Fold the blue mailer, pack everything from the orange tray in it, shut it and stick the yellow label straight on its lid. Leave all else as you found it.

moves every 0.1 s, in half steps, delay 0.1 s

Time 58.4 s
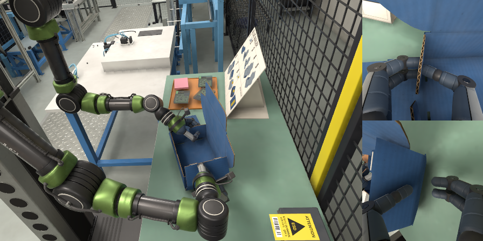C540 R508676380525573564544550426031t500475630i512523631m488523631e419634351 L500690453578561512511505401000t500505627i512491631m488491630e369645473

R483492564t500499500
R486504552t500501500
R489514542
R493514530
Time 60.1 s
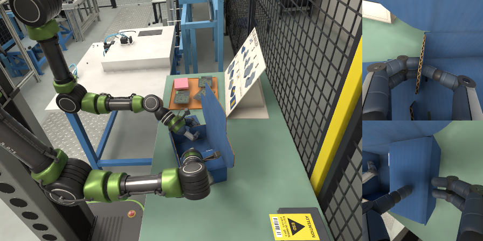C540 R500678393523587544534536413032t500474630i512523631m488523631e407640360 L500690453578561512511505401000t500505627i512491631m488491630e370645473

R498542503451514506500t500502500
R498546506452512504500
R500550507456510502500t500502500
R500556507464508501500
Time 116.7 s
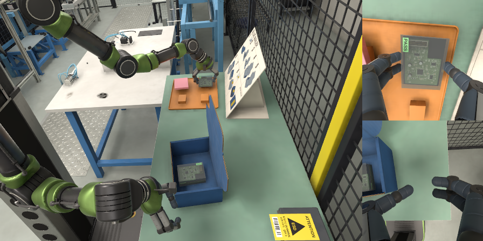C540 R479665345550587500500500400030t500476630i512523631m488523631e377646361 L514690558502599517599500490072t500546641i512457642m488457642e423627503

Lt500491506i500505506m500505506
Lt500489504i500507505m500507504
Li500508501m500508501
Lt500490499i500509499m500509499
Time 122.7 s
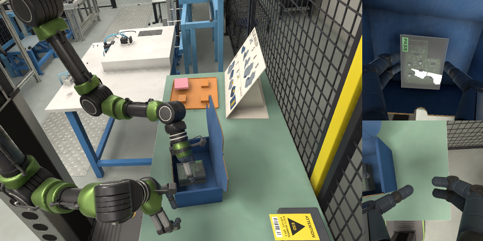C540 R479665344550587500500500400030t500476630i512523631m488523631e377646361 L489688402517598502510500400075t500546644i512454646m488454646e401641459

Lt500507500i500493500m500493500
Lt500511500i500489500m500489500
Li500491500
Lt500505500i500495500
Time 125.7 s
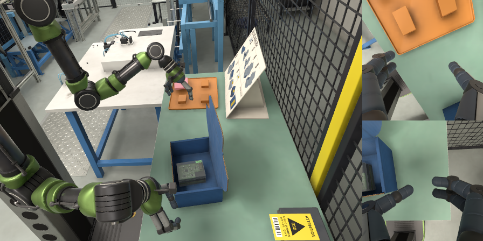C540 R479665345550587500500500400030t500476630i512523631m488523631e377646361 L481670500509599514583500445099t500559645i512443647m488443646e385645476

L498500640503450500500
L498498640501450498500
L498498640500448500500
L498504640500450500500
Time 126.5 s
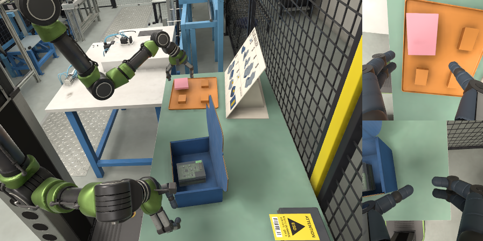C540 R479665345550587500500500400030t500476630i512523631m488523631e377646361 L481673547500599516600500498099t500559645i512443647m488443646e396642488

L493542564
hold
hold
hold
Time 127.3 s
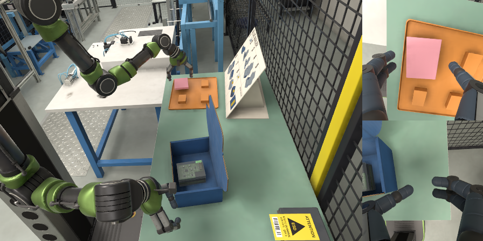C540 R479665345550587500500500400030t500476630i512523631m488523631e377646361 L480680558500598518600500502098t500558645i512443647m488443646e398641492

L501574496t500488499i500512500m500513499
L500558497500498500500t500488492i500512493m500512492
L500528497t500487487i500512488m500513486
Lt500493497i500506496m500502501
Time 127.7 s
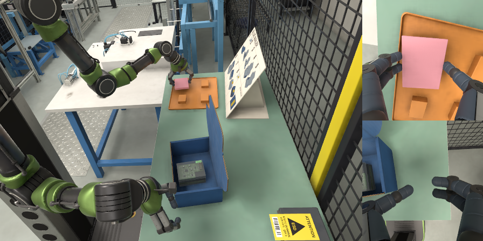C540 R479665345550587500500500400030t500476630i512523631m488523631e377646361 L481689558499598517600500503071t500545641i512457643m488457642e398641492

Lt500494505i500502505m500502506
Lt500492506i500504507m500505506
Lt500492503i500507504m500508501
Lt500492500i500509500m500509499
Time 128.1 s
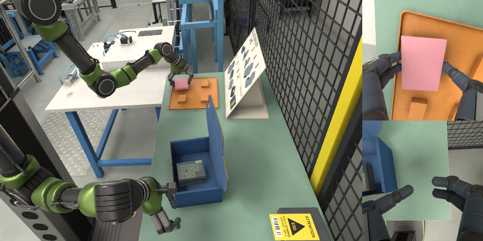C540 R479665345550587500500500400030t500476630i512523631m488523631e377646361 L481690557499598517600500503068t500542643i512457645m488457645e398641491

Lt500492499
hold
Li500506499m500507499
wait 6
L498454493500502500500
L497414480500506500500
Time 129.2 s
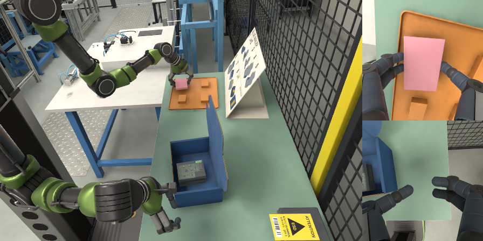C540 R479665345550587500500500400030t500476630i512523631m488523631e377646361 L481690557499598517600500503061t500539643i512461644m488461644e398641491

L498400446500518500500
L498420409500530500500
L497450376500540500500
L497470359500546500500
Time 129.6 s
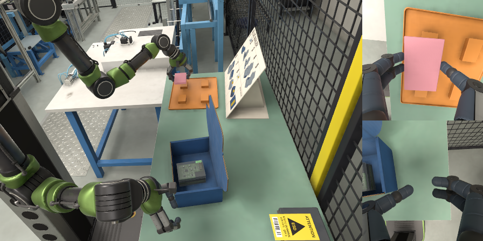C540 R479665345550587500500500400030t500476630i512523631m488523631e377646361 L481677549501598518600500493060t500539643i512461644m488462644e396642489

L498482352498548499500
L499488350497550500500
L499490350497550500500m500504499
L499490350499550502500
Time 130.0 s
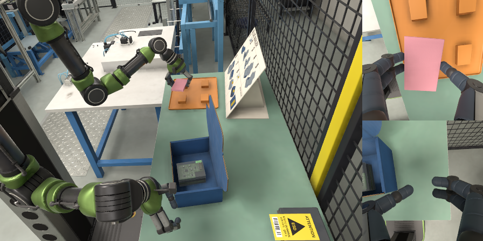C540 R479665345550587500500500400030t500476630i512523631m488523631e377646361 L481674526506598517595500468060t500538643i512461644m488462644e390644481

L499492350500550500500
L499490350498550499500
L497492349497550500500t500495499
L499490350497550500500
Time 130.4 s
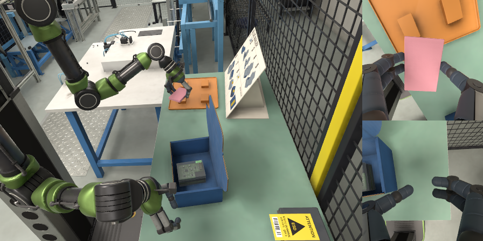C540 R479665345550587500500500400030t500476630i512523631m488523631e377646361 L481672502510598515582500443060t500538643i512462644m488462643e384645476

L499490350497550500500i500504499
L499490350498550499500t500496499m500504499
L499492350498552499500
L499492350497550500500
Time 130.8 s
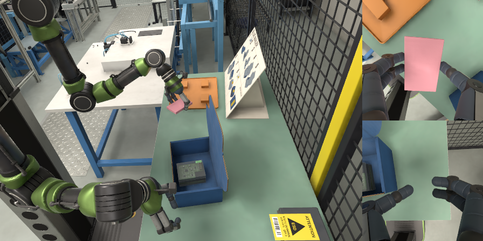C540 R479665345550587500500500400030t500476630i512523631m488523631e377646361 L481671481513598512567500425059t500538642i512462644m488462643e382645474

L502492350497548500500
L503492351497544500500
L509494350499540502500
L515496352498534499500
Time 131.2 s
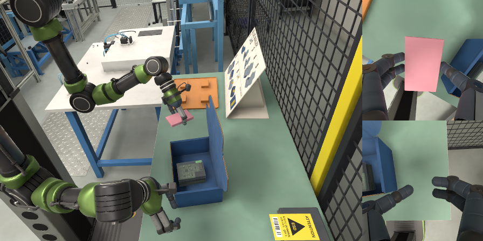C540 R479665345550587500500500400030t500476630i512523631m488523631e377646361 L481670455516598508542500409059t500538642i512462644m488463643e384645472

L519498353498530499500
L522498352498528499500
L522498352497526500500
L523500351497526500500
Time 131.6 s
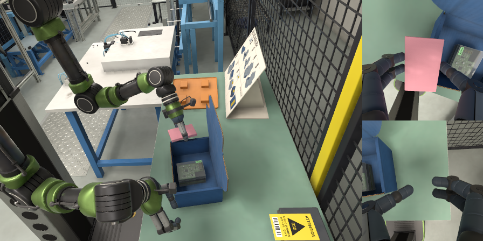C540 R479665345550587500500500400030t500476630i512523631m488523631e377646361 L484670431517598505526501404058t500538642i512462644m488463643e391644469

L522506352497524500500
L520520361498524499500
L514546396498518499500
L509572437
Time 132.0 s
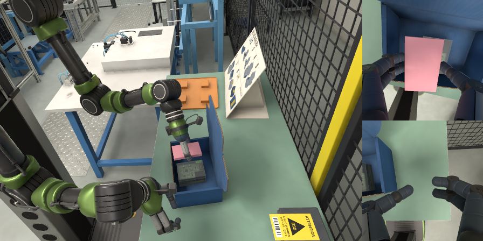C540 R479665344550587500500500400030t500476630i512523631m488523631e377646361 L488671408517598503513501401058t500538642i512462644m488463643e400641461

L503578472
L500570490
L498546499
hold
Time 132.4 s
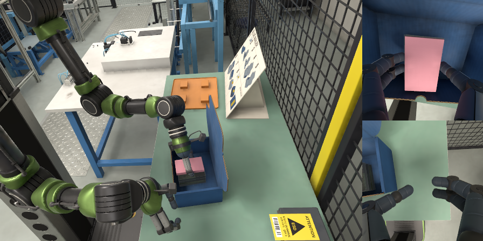C540 R479665344550587500500500400030t500476630i512523631m488523631e377646361 L489683402517598502510500401058t500538642i512462644m488463643e402641459

hold
hold
hold
Lt500498499i500502499m500502500
Lt500501500i500501500m500501500
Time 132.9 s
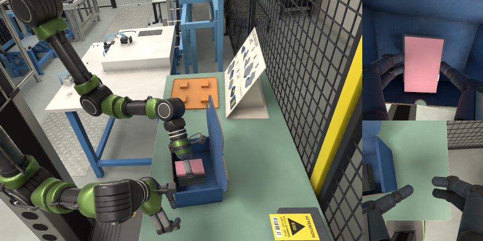C540 R479665344550587500500500400030t500476630i512523631m488523631e377645361 L489684402517598502510500401058t500538642i512462644m488462642e402641459

Lt500501503i500499503m500499503
Lt500502504i500497503m500498505
Lt500503504i500496503m500497505
Lt500509502i500492501m500490504
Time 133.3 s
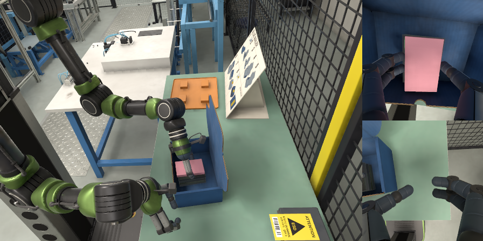C540 R479665344550587500500500400030t500476630i512523631m488523631e377646361 L489684402517598502510500401062t500540644i512460646m488462643e402641459

Lt500513500i500489500m500483503
Li500490500m500481503
Lm500487501
Lt500503500m500493500
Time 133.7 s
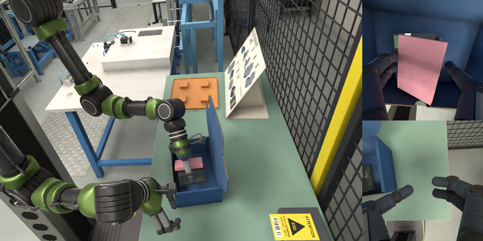C540 R479665344550587500500500400030t500476630i512523631m488523631e377646361 L489685402517599502510501401088t500552646i512450647m488445647e402641459

L496494502i500498500m500498499
L499488502m500501499
L499486502m500503500
Lm500504500
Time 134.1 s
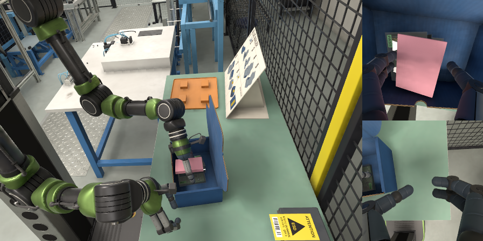C540 R479665344550587500500500400030t500476630i512523631m488523631e377646361 L489684402517598502510500401095t500555646i512447647m488439647e401641459

Lm500504500
Lm500504500
Lm500504500
Lm500504500
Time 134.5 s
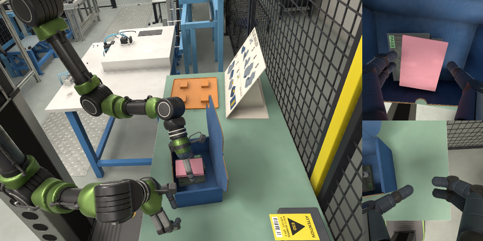C540 R479665344550587500500500400030t500476630i512523631m488523631e377646361 L489683402517598502510500401094t500555646i512446647m488443646e402641459

Lm500504500
hold
hold
L499500502m500502501
hold
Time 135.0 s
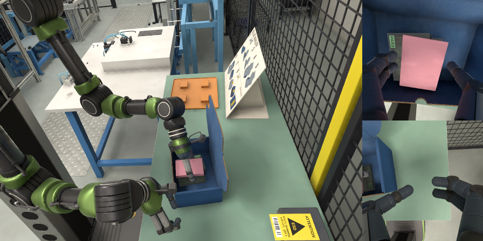C540 R479665344550587500500500400030t500476630i512523631m488523631e377646361 L489683402517598502510500401092t500555646i512446647m488446646e402641459

hold
L499498502m500502500
R499494502 L499494502
R499482502e501484498 L499482502e503484500
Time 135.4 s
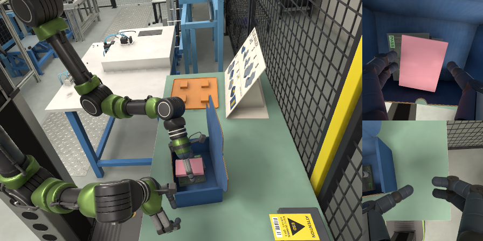C540 R479665344550587500500500400030t500476630i512523631m488523631e377646361 L489683402517598502510500401092t500555646i512446647m488446647e402641459

R499466502e501468498 L499466502e503466500
R497448500e501452498 L499450502e503450500
R497436500e504444498 L499436502m500499500e503444500
R497432500e504442498 L498432503e503442500
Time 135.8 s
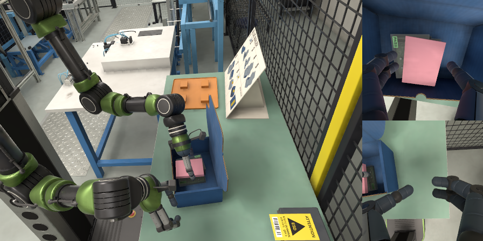C540 R479661344550587500500500400030t500476630i512523631m488523631e377642361 L489679402517598502510500401091t500555646i512446647m488448647e402637459

R499432502e504442498 L499432502e504440498
R499436502e503442500 L499438502m500499500e503440500
R498440503e501442498 L497440500e503440500
R496442502e500442500 L497442500e503442500
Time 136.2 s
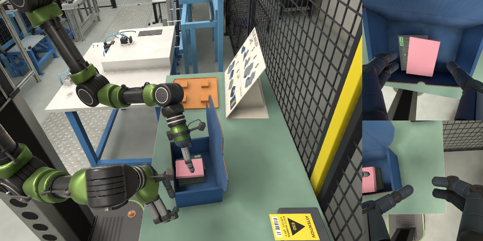C540 R479650344550587500500500400030t500476630i512523631m488523631e378633361 L489669403517598502510500401092t500555646i512446647m488447647e402628459

R496442502e500442500 L497442500e503442500
R497440500e501442498 L496442502e503442500
R499440502e503442500 L498442503e503442500
R499444502e501442498 L498444503e503442500
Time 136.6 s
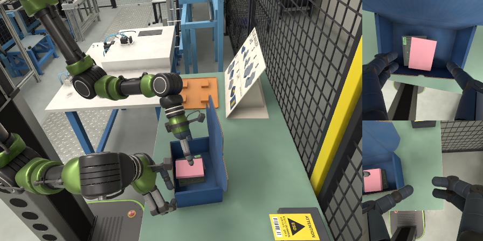C540 R479641344550587500500500400030t500476630i512523631m488523631e378623361 L489659402517598502510500401092t500555646i512446647m488447647e402619459

R499442502e501442498 L499442502e503442500
R499446502e500442500 L497446500e503442500
R497456500e496444502 L497454500e500444500
R497472500e496460502 Le500460500
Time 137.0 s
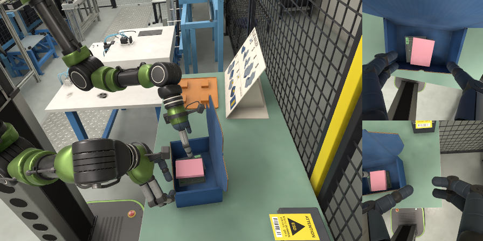C540 R479633344550587500500500400030t500476630i512523631m488523631e378614361 L489652403517598502510500401092t500555646i512446647m488447647e402610459

hold
L499494502
R499496502
hold
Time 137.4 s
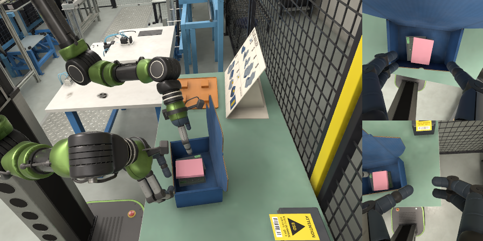C540 R479629344550587500500500400030t500476630i512523631m488523631e377609361 L489647403517598502510500401092t500555646i512446647m488447647e401605459

hold
hold
hold
B497494503
B492482507
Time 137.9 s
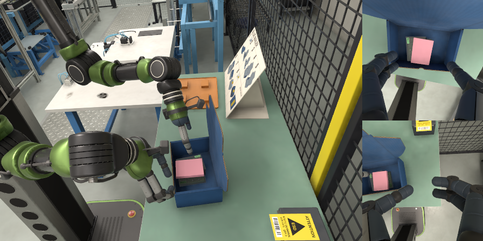C540 R479629344550587500500500400030t500476630i512523631m488523631e377609361 L489647403517598502510500401092t500555646i512446647m488447647e402605459

B486469511
R493498490 B484465512
B486470510
B492483505
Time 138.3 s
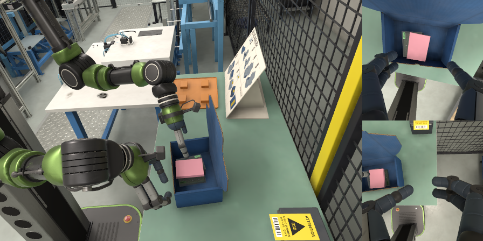C540 R477629340550587501503499400030t500476630i512523631m488523631e374609351 L486647398517599501512499401092t500555646i512446647m488447647e395605450

hold
hold
hold
hold
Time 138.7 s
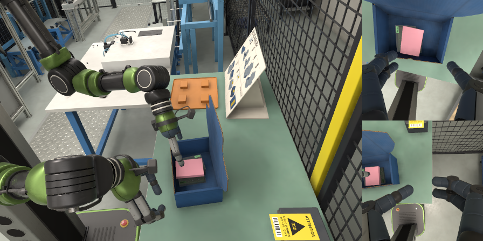C540 R474629333550587502504500400030t500476630i512523631m488523631e372609347 L482647392517598503514500401092t500555646i512446647m488447647e393605446

hold
hold
hold
hold
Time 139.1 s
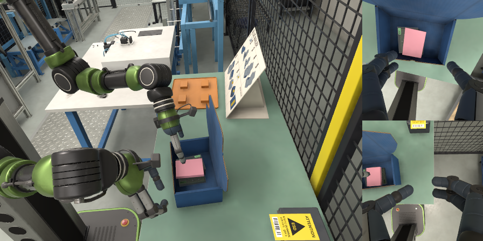C540 R475629334550587502504500400030t500476630i512523631m488523631e372609347 L483647393517598502514500401092t500555646i512446647m488447647e393605446

hold
hold
hold
hold
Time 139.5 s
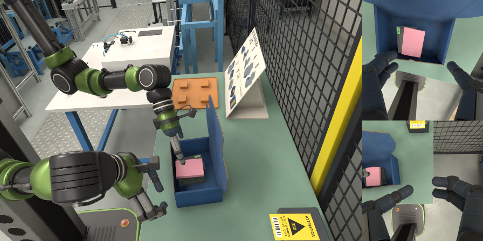C540 R475629334550587502504500400030t500476630i512523631m488523631e372609347 L483647393517598502514500401092t500555646i512446647m488447647e393605446

hold
Rt500498500i500502500m500502500 L497488500508512496500t500494500i500505500m500507500
L498476503516524492500t500489498i500511498m500512497
Rm500501500 L498466506521534488500t500489496i500511497m500512495
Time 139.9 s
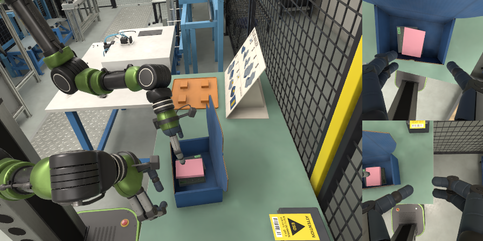C540 R475629334550587502504500400031t500476630i512524631m488524631e372609347 L483647393518598503513501401089t500554646i512447647m488448647e393605446

L497464508524538488500t500488489i500512490m500513487
L495464506524540488500t500487485i500513485m500512486
L495462506524542488500t500488489i500511488m500510490
L495462506524542488500t500496494i500503493m500503496
